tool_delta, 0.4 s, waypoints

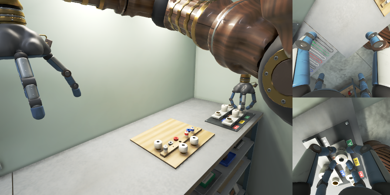R 664 427 1031, 0 100 -1, -45 0 -89, 52, tips 0 -36 178, 36 0 179, 0 36 179, -36 0 179. L -302 110 377, 0 100 0, 76 0 65, 195, tips 0 110 179, 110 0 179, 0 -110 179, -110 0 179. Base. Camera 501, -2 30 95, 100 5 0

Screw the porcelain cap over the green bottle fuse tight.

R500500500501500414490t500502500i496500499m500496499r503500499 L500500500500500500500 B500500500
